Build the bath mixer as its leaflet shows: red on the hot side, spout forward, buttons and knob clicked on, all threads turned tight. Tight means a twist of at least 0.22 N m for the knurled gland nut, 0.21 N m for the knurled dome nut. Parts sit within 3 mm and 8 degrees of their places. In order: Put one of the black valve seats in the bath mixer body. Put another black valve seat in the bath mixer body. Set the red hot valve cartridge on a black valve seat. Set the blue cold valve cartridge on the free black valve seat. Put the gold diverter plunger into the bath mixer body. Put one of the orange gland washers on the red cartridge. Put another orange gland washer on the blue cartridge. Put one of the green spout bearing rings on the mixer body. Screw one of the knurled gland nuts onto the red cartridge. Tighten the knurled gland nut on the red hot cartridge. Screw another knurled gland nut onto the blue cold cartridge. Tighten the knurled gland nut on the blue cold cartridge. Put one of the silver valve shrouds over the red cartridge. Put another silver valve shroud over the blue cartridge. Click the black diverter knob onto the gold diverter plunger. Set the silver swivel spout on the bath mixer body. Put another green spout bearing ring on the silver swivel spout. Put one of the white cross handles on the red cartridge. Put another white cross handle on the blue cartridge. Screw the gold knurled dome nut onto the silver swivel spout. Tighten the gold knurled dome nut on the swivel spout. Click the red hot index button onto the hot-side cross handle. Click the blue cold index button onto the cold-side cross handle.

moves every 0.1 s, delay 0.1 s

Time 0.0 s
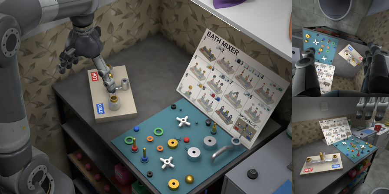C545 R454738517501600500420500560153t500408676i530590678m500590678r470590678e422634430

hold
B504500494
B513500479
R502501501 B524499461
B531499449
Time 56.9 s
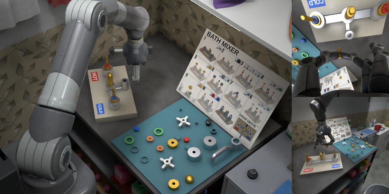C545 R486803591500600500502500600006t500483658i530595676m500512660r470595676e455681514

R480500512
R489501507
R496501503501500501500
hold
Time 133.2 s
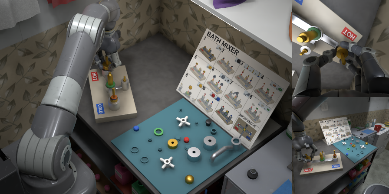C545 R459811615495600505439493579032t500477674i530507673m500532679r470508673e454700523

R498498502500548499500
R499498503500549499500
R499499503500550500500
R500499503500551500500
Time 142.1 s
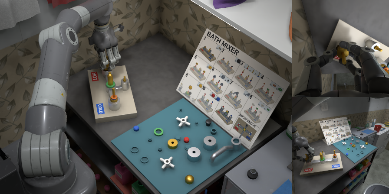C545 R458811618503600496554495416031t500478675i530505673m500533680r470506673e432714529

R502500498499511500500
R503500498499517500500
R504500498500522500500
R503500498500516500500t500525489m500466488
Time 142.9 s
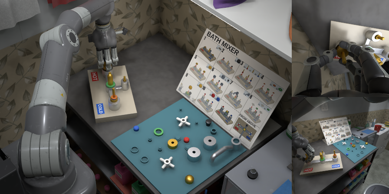C545 R458811618502600495529495404031t500479675i530505673m500533680r470506673e433716529

hold
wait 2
R500499499500500500500
hold
hold
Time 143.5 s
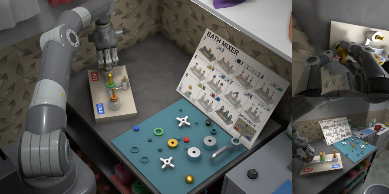C545 R458811618502600495530495405031t500479675i530506673m500533680r470506673e433716529

hold
Rt500522490m500472491
R501500498500501500500t500511496m500484496
R502500497500502500500t500499500m500500501
Rt500498500i500502500m500501500r500502500
R502500498t500498500i500504501m500503500r500503501
Rt500498500i500505501m500504500r500505501
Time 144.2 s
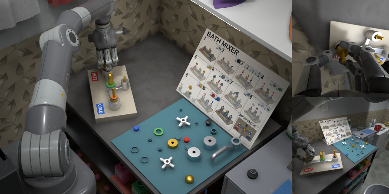C545 R458810618502600495529495404035t500476675i530506672m500534681r470506673e433716529

R501500499500499500500t500492500i500517503m500507499r500516503
R501500498500488500500t500488500i500521503m500504498r500520503
R500500498500476500500t500489500i500518503m500499498r500518503
R500499499500465500500t500495501i500511503m500495499r500512503
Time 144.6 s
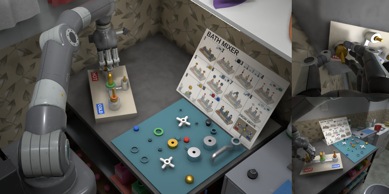C545 R458811617502600495536494407048t500469675i530521675m500540680r470520675e433715529

R500499499500456499500i500506502m500495500
R500500499500453499500t500501500m500496500
R499499498500454500500t500501500i500502500r500502500
R500500498500461500500
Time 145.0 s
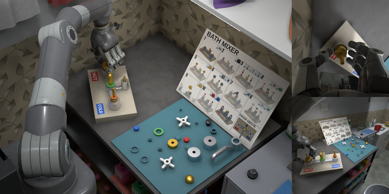C545 R458811617506600498588494454047t500464676i530532678m500534679r470532678e433708528

R500499499500470500500
R500499500500483500500
hold
hold
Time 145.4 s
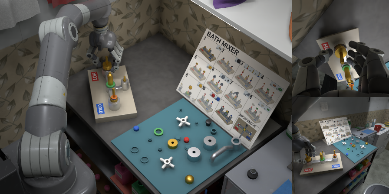C545 R458810617506600500599494490046t500464676i530533678m500534679r470533678e433706527

Rt500504500i500496500m500495499r500496500
Rt500512500i500489500m500487499r500488500
Rt500512500i500489500m500487500r500488500
Rt500512500i500488500m500501500r500488500
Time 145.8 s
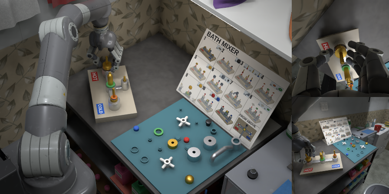C545 R458810617506600500599494490038t500468676i530529678m500530678r470529678e433706527

Rt500505498i500500499m500496498r500500499
Rt500516493i500497497m500488495r500496497
Rt500525488i500492496m500480494r500492495
R501500499500502500500t500527487i500490496m500479494r500490496
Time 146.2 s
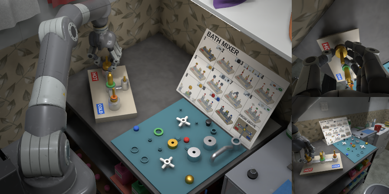C545 R458810617506600500599494489034t500473676i530521677m500530678r470521677e433706527

R501500500500511500500t500528487i500491497m500476493r500491497
R502499500500520500500t500526489m500475493
R502499500500525501500i500497500m500473492
R503499501500526501500i500498500m500472491r500498500
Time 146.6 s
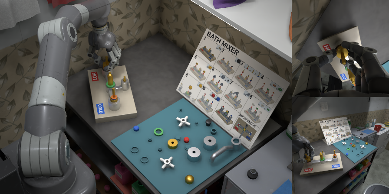C545 R457811617506600499596494474031t500478674i530510673m500532679r470510673e432708527

R503500500500526500500m500470491
R503500500500527500500
R504500500500527500500
R505500501500527500500i500499500m500468489
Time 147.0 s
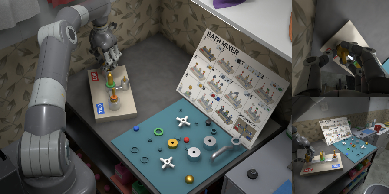C545 R457811617505600497580494440031t500479674i530508672m500533680r470508673e432711528

R504500499499527500500t500524490m500467489r500498500
R505499499499526500500
R504499498500520500500
R502499497500514500500
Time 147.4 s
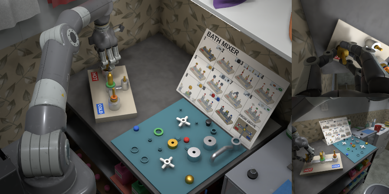C545 R458811618503600495551494414031t500479674i530507672m500533680r470507673e433715529

R502499498500511500500
R504500498500510500500
R504500498500510500500
R504500498500510500500
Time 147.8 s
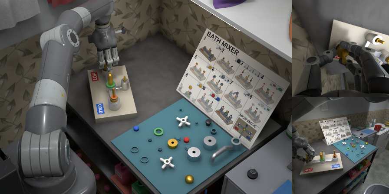C545 R457811618502600495537495407031t500479674i530506672m500533680r470506673e433716529

R504500498500507500500
R503500497
hold
hold
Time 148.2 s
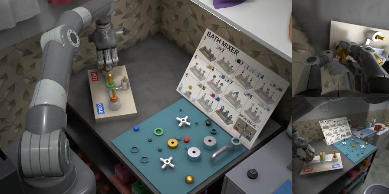C545 R457811618501600495529495405031t500479674i530505671m500533680r470506673e433716529

R501499499500500500500
hold
Ri500503502m500466488
hold
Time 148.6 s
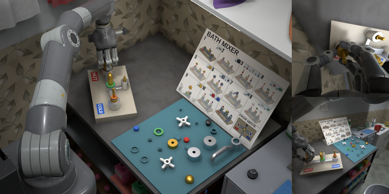C545 R457811618501600495530495405031t500479674i530505672m500533680r470506673e433716529

R500499499500500500500
hold
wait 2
R500499499500500500500
hold
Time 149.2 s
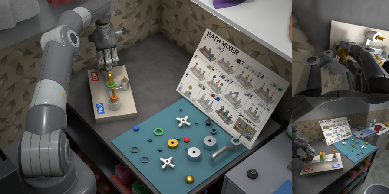C545 R457811618502600495531494405031t500479674i530505672m500533680r470506673e433716529

hold
hold
R502500498500502500500t500519493i500502501m500476493
R503500497500504500500t500507498i500501501m500489498
R503500497t500499500i500501500m500501500r500501500
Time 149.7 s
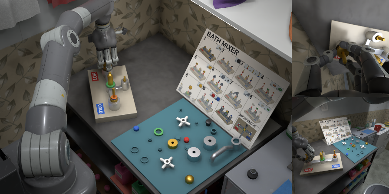C545 R457811618502600495531494405032t500479675i530505672m500533680r470506673e433716529

Rt500499499i500503500m500502500r500502500
R502500498t500498499i500504500m500504499r500504500
R502500499499498500500t500498500i500505501m500505500r500505501
R501500498500488500500t500490500i500519504m500507499r500519503
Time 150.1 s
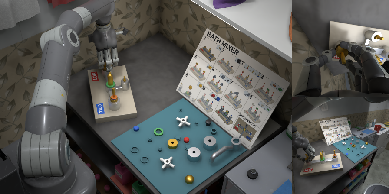C545 R458811618502600495529495404038t500475675i530507672m500535680r470508673e433716529

R500500498500476500500t500488500i500521505m500502499r500520504
R499499498500465500500t500489501i500518504m500497499r500517504
R499499499500456500500t500496500i500510502m500494499r500510502
R500500498500453500500t500500501i500505501m500494499
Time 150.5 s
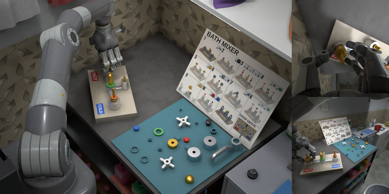C545 R458811617504600495559494420052t500464675i530527677m500539679r470527677e433714529

R500499499500454500500t500502500i500503501r500503501
R500499499500461500500
R500499499501470500500
R500500499500484500500i500501500
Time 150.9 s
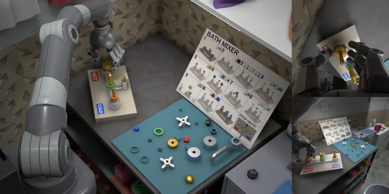C545 R458811617506600499598494481046t500464676i530532678m500534678r470533678e434707527

hold
R500500500500500500500
hold
hold
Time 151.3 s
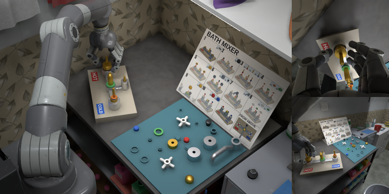C545 R458811617506600499599494490046t500464676i530533678m500533678r470533678e434706527

Rt500504500i500496500m500496500r500495500
Rt500512500i500488500m500489500r500487500
Ri500488500m500489500r500487500
Rt500512500i500488500m500501500r500489500
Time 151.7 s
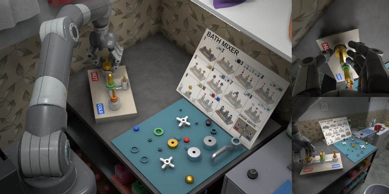C545 R458811617506600499599494489039t500468676i530529678m500530678r470528678e434706527

Rt500499500i500495500
Rt500502499i500500499m500496499r500499500
Rt500512495i500496498m500488497r500495497
R501501499500502500500t500525490i500490496m500483496r500490495
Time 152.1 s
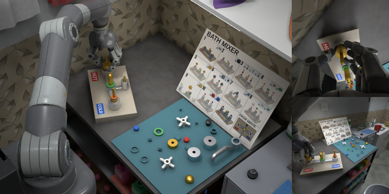C545 R458811617506600499599494489037t500471677i530519678m500531678r470518678e434706527

R500500500500511500500t500533485i500486495m500480494r500486494
R501500500500520500500t500530487m500479494
R502499500500525500500m500475493
R503498501500526500500t500525489m500472492
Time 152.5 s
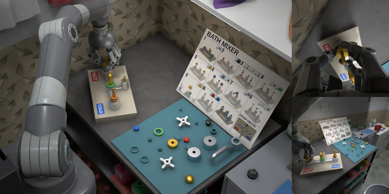C545 R457811617506600498595494469031t500479674i530506673m500533679r470504672e433709528

R504499500500526500500m500471491
R505499500500525500500r500499500
R504499499500520500500
R504499499500514500500m500469490
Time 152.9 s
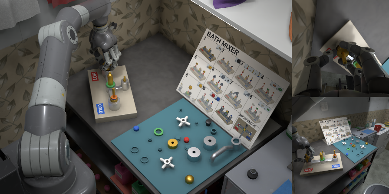C545 R457811618505600497580494441032t500479674i530504672m500534680r470503672e432711528

R504499499500511500500
R504499499500510500500
R504499498500510500500
R504499498500510500500
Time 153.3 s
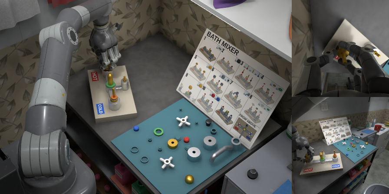C545 R457811618504600496569495428031t500479674i530503671m500534680r470503672e433713529

R504499498500510499500
R505499498500510499500
R504499498499510500500
R504499498499511500500i500504502m500468489
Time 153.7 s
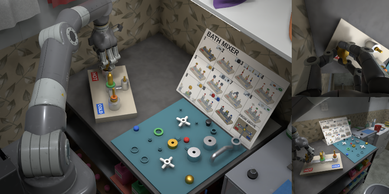C545 R457811618503600496559494419031t500479674i530502671m500534680r470503672e433714529

R504499498500511500500
R503498497500511500500t500523490i500501501m500470490
R503498497500517500500
R503498497500522500500
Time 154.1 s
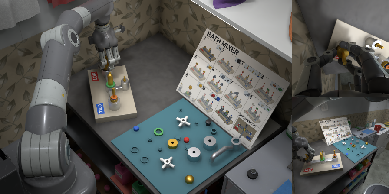C545 R457811618503600495548494413032t500479674i530505673m500534679r470503672e433716529

R504499498500516500500m500469489
R503499497
hold
R503499497500502500500
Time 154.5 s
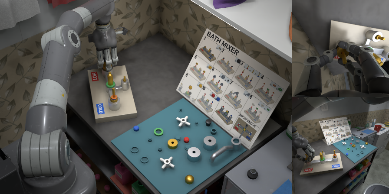C545 R457811618501600494530494405032t500479675i530502671m500533679r470503672e434716529

R500499499500500500500
hold
Rt500525489i500502501m500467489r500499500
hold
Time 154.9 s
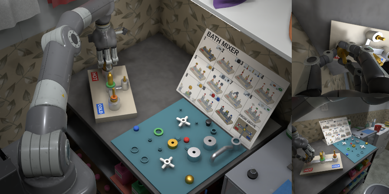C545 R457811619502600494531494405031t500479675i530502672m500534679r470503672e434717529

R500499499500500500500
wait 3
Rt500523490i500501501m500472491
Rt500511496m500484496
Rt500499500i500501500m500499500
Rt500498500i500502500m500501500r500502500
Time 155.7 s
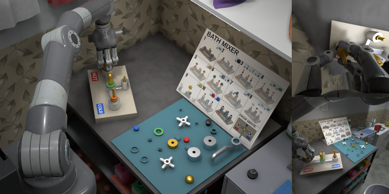C545 R457811619502600494531494405033t500478675i530503672m500535680r470502672e434717529

R500500499t500498500i500504500m500502500r500503500
Rt500497500i500505501m500503500r500505501
Rt500491500i500520504m500507499r500517503
Rt500487501i500526506m500507499r500523505
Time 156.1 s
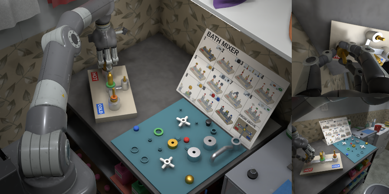C545 R458811619502600495531494405039t500475675i530504671m500538680r470506673e434717529

Rt500490501i500529506m500503499r500523504
Ri500522504m500497499r500515503
Ri500508501m500494499r500508501
R500494499501501500500i500500501m500493499r500504501
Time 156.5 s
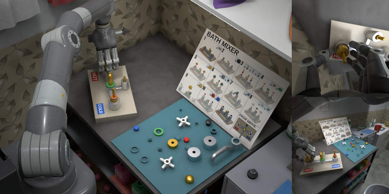C545 R457811618502600494531494405053t500465676i530536678m500541678r470531677e434717529

R501486499503502501500i500497500m500495500
R505473493504496501500
R513462482504489501500r500501500
R520462473502480501500m500499500
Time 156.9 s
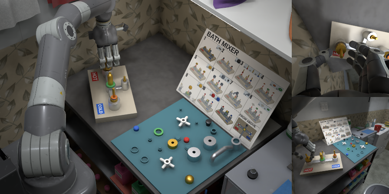C545 R459803616501600499534499406047t500464676i530534678m500535678r470533678e432707527

R524471465500472501500
R526482464500467500500
R524488467500465500500
R522491468499465500500
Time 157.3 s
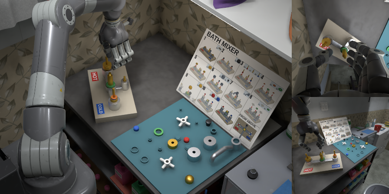C545 R470791600499600501576501435047t500464676i530534678m500534678r470534678e436681516

R523494469499466499500
R523496469499466499500
R523497468499466500500
R523499468500466500500
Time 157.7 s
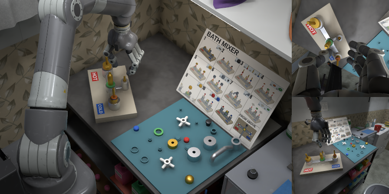C545 R479789588500600501597500477047t500464676i530534678m500534678r470534678e442672510

R523500469500466500500
R523501469499466500500
R523502469499466500500
R522503468500466500500
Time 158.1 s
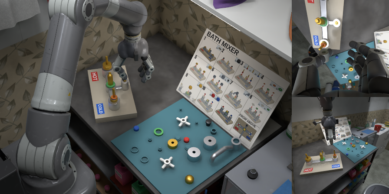C545 R489789573500600500596500529047t500464676i530534678m500534678r470534678e451665502

R522504468500466500500
R523505469500466500500
R523506469499466500500
R522507469499466500500
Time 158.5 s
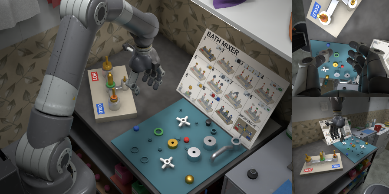C545 R499791560500600501567500574047t500464676i530534678m500534678r470534678e460660493

R522509469500465500500
R522510470500465500500
R522511470500466500500
R521512470500466500500
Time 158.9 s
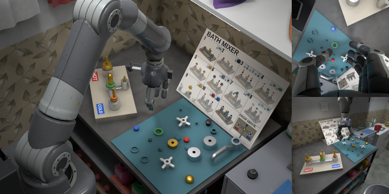C545 R510796544500600500513500599047t500464676i530534678m500534678r470534678e472658484

R521513470500466500500
R520516471500466500500
R520518472500466500500
R519521474500467500500
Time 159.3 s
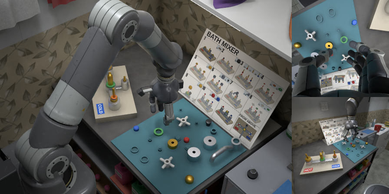C545 R519803531500600500461500592047t500464676i530534678m500534678r470534678e483660476

R517524476500468500500
R514526479500474500500
R511528484500481500500
R507525490500488499500
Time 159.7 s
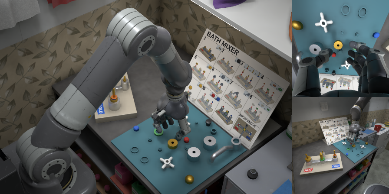C545 R525813523499600500430499571047t500464676i530534678m500534678r470534678e491664473

R503518496500495499500
R501509499
R500503500500500500500
hold
